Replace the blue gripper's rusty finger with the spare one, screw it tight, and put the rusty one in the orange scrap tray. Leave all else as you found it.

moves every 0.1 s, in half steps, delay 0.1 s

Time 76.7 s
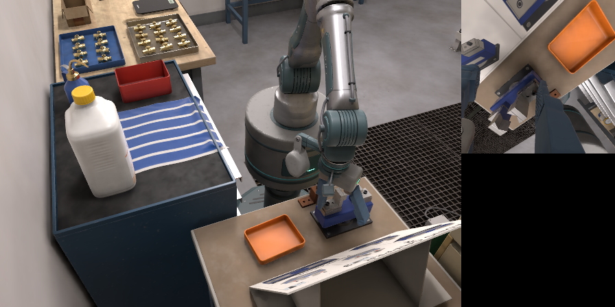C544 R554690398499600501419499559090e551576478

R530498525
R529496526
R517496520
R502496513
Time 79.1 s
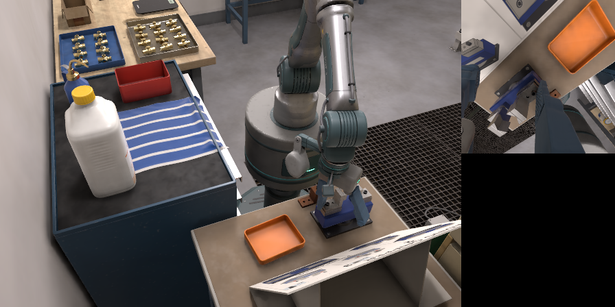C544 R554690398499600501419499559090e551576478

R530498525
R529498526
R517498520
R502498513
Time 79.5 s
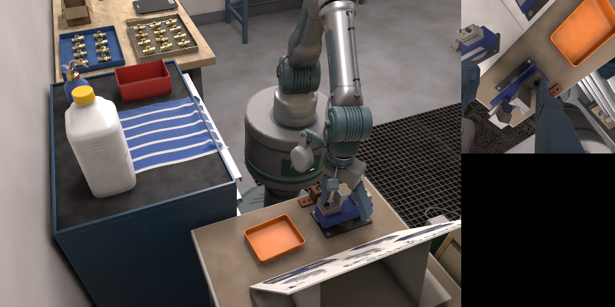C544 R557690402499600501419498559090e552575481

R490496500
R481496487
R481498477
R486498473
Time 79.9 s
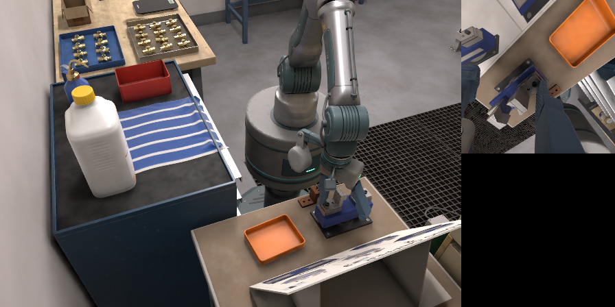C544 R554690400500600501419499559090e551575480

R496498481
R507496490
R517498507
R525498517
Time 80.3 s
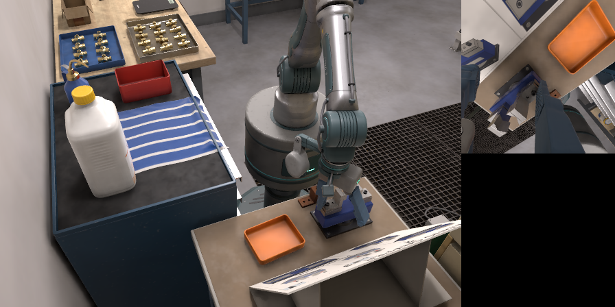C544 R554690397500600501419499559090e551576478

R530498525
R530496525
R526496518
hold
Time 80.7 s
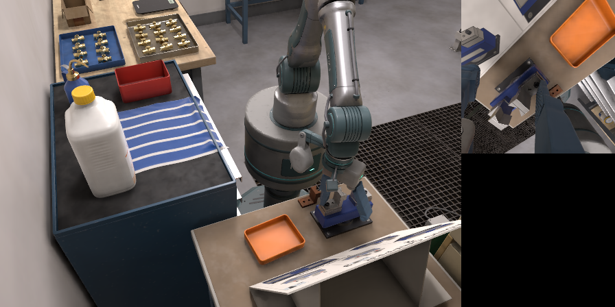C544 R557691402499600501419499559090e552574482

R515496504499500498500
hold
hold
R505498504
R500496507
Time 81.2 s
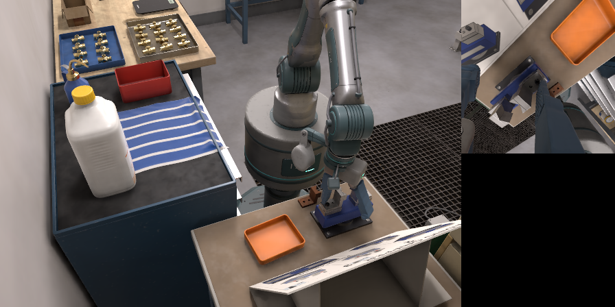C544 R557690402499600501419498559090e552574482

R500488507
R501480504
R502484486
R506494471
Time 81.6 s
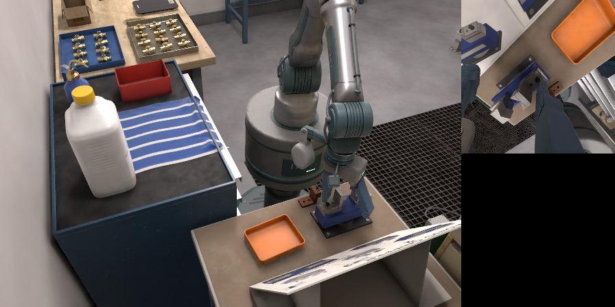C544 R557688403500600500419499559090e552574483

R506504474
R501506492
R500506503
R500506503
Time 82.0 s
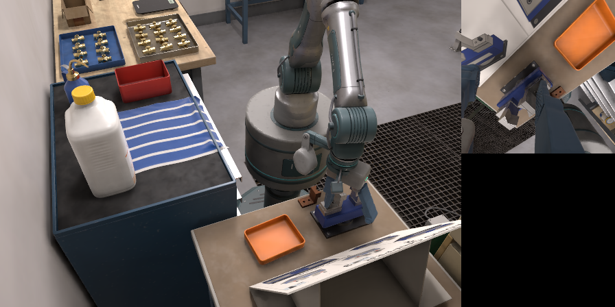C544 R558689398500600501419499559090e552575480

R501508502
R501512502
hold
hold
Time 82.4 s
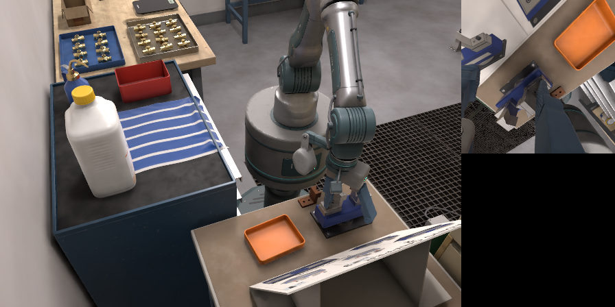C544 R558690398500600500419500559090e552575479

R497520500500550500500
R496528498499600498500
R493532498499626499500
R493538500501628498500
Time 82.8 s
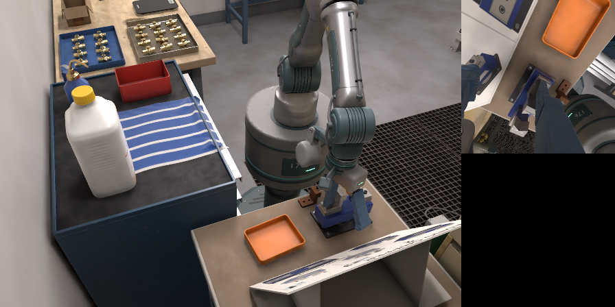C544 R558689398500600499452500588090e552576479

R491540501503628499500
R491542503502620498500
R492542505502578500500
hold
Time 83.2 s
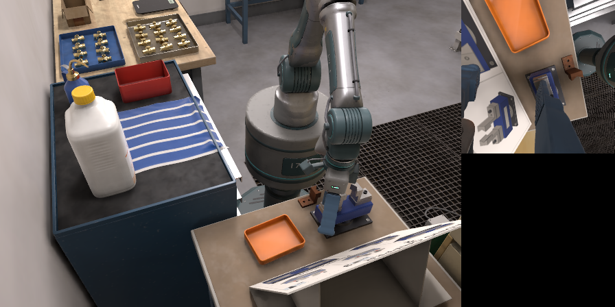C544 R556690397501600500537500593090e552576478

hold
hold
R494544507501550502500
R492548508502600499500
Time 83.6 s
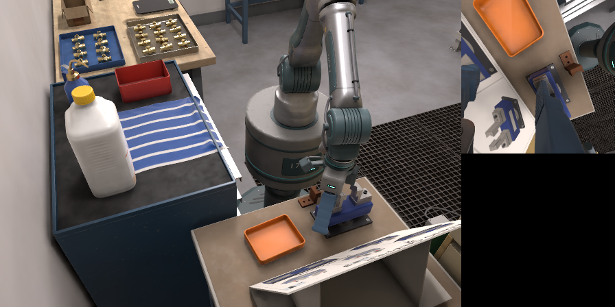C544 R556690397501600500541500591090e552576478

R492550509502626499500
R494550514503628500500
R497550515503628500500
R498550516503620499500
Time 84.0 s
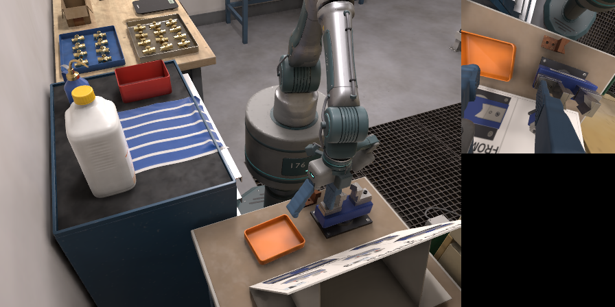C544 R555690398500600498596500528090e551575479

R501550516504578499500
R503550514504532500500
hold
hold
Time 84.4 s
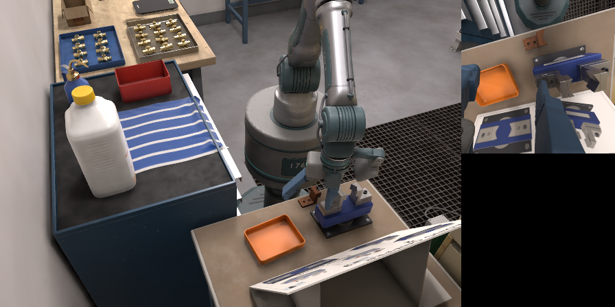C544 R554690398501600498598498483090e551575480

hold
R504538513504500501460
R504522513504500501460
R504492513504500501460
R505458515502500502460
R503430518496492499464
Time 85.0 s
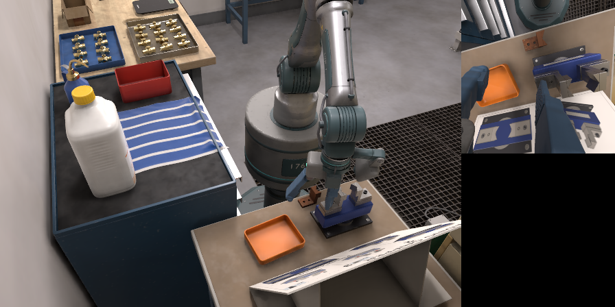C544 R555689399501600500598499483055e551574482

R503420530489482498500
R506442552477464496500
R510470569467450494500
R509508576464446495500
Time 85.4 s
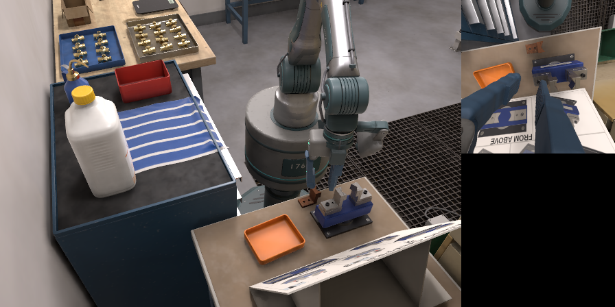C544 R556676406504599489600496501033e550568503

R508540567466450498500
R506568548476464500500
R503578530485478502500
R503566518493488502500
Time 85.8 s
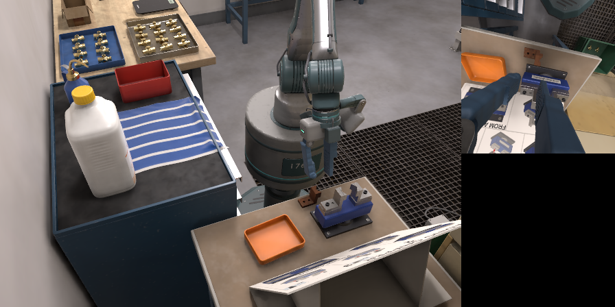C544 R557685418512595470595498532033e550567513

R502544511496494501500
R499520508
R499506504
hold
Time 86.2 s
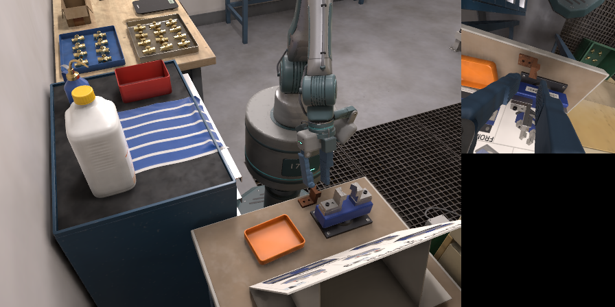C544 R557693420512594468593500536033e550567510

hold
R501508503
R500520504
R500534504
R499542502
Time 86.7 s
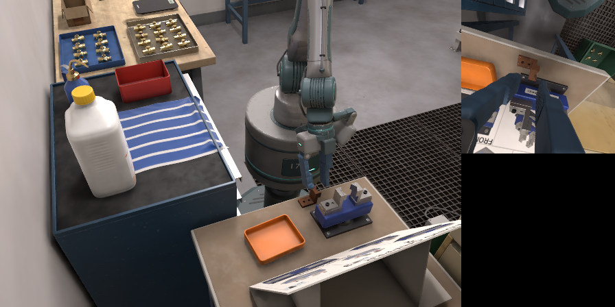C544 R557695420512594468593500536033e550568508

R497540501500498500500
R496534500
R496520500
R496510500
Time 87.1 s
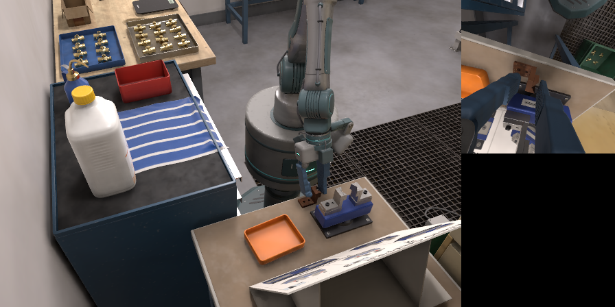C544 R557704420513594469593500536033e549569499

hold
hold
hold
R499498502500500500467
hold
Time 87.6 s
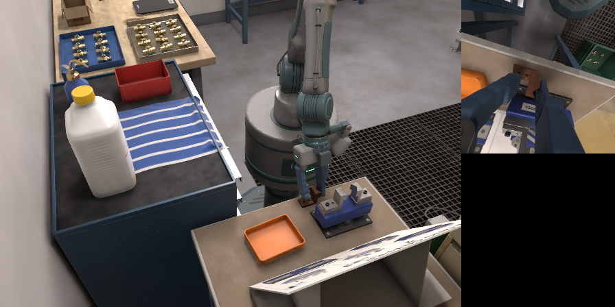C544 R556705420513594469593500536033e549569499

hold
hold
hold
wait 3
R501492503
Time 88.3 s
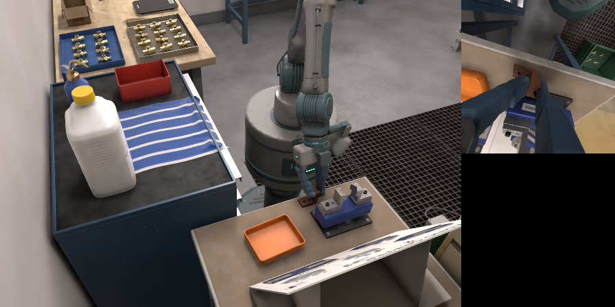C544 R556705420513594469593499536017e549569499

R501486503
R501478503
R499472502
R499472502
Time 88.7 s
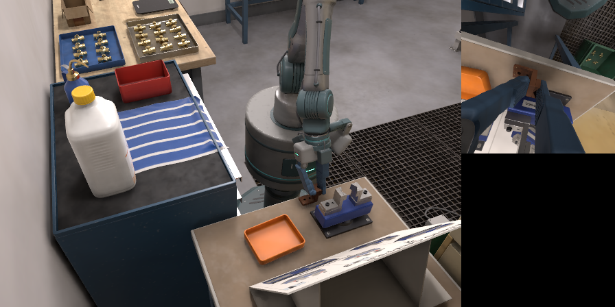C544 R556702420513594469593499536017e549568503

R497474501
R492466493499502502500
R484456481499504502500
R468458460500506500500
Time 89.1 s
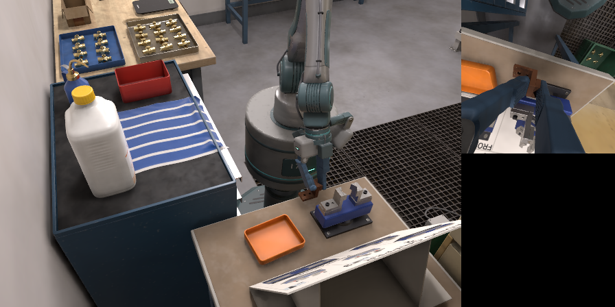C544 R555696419512594468593500536017e549568506

R453470442500508500500
R438484425500510500500
R432492415499512502500
R430498412500512500500
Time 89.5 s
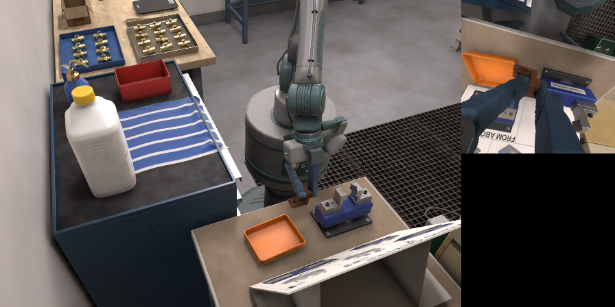C544 R543691404511594469596499529017e547570497

R431500417498512501500
R443508430498510501500
R458516448498508501500
R476520470
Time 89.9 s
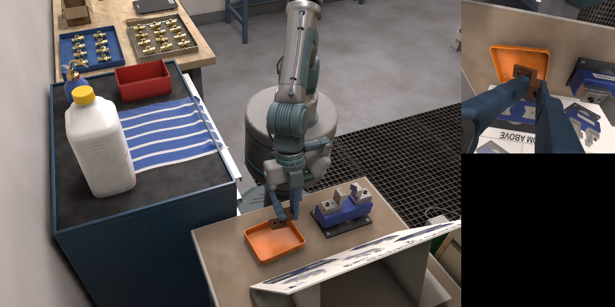C544 R532694388509594468597499522017e542574483

R490518490
R498508500
hold
hold
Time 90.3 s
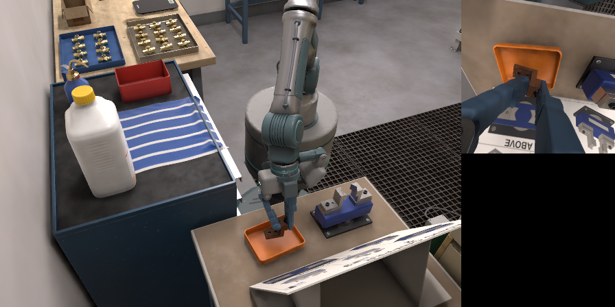C544 R530696387508594467598499522017e541575480

R502506502
R502516502
R502526502
R502528502
R502524502
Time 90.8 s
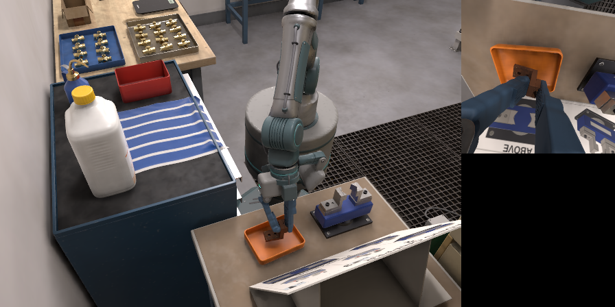C544 R530701386508594467598499522017e540577477

R502516502
R501508504
R502502502
R502500502
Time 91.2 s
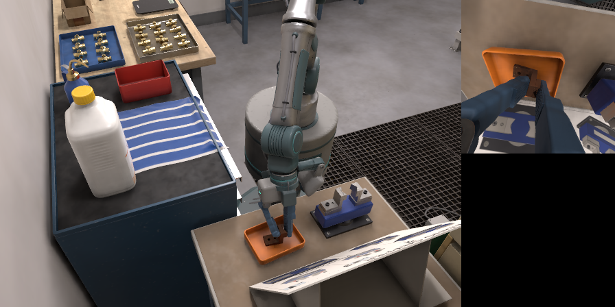C544 R530704387508594467598499522017e540578476

hold
hold
R502496502
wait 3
R500498502500500500523
hold
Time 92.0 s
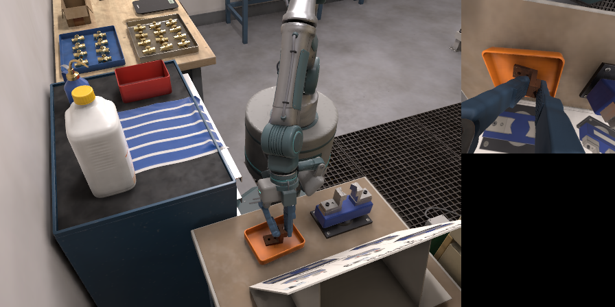C544 R530704387508594467598499522017e540578476

hold
hold
hold
hold
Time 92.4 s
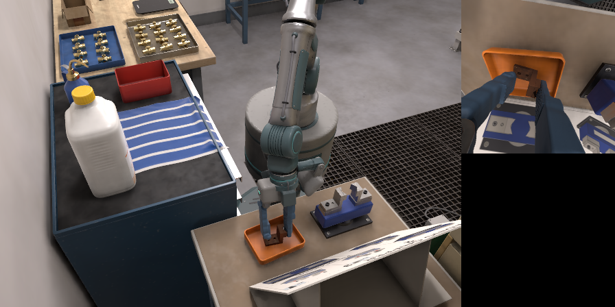C544 R530704387508594467598499522040e540578476

hold
R503496503
R505490503498500500500
R505480503
R505468503
R505458503
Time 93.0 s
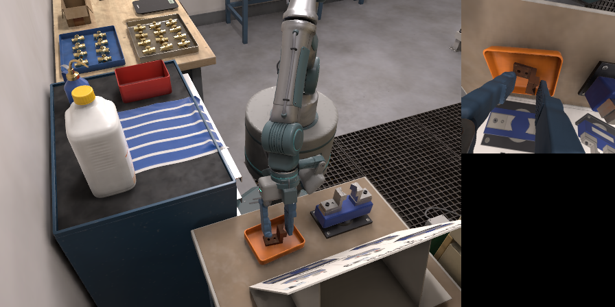C544 R531701387508594467598499522040e540576478

R506448510
R506440520
R505436532
R506436540
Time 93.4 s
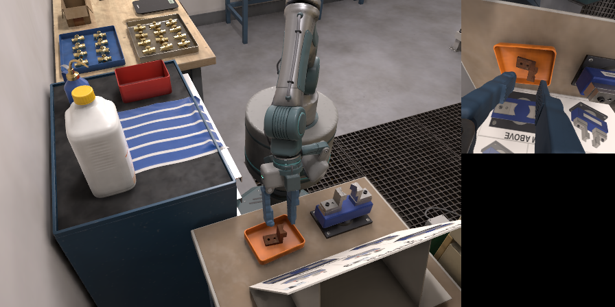C544 R532691389508594467598499522040e542574484

R507442542
R505456534
R504472521
hold
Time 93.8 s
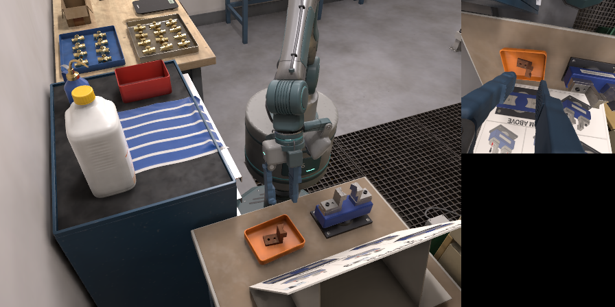C544 R532681396508594466598499522040e544570496

R501496504
R502498502
hold
hold
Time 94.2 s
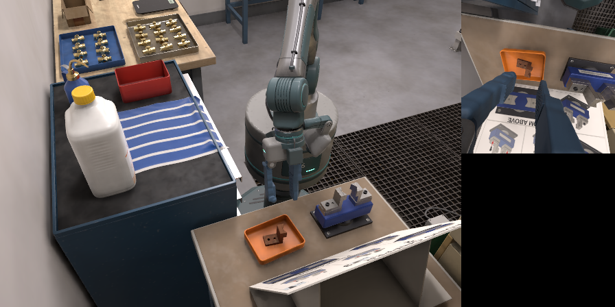C544 R533680397508594467598499522040e545570498

hold
hold
hold
hold
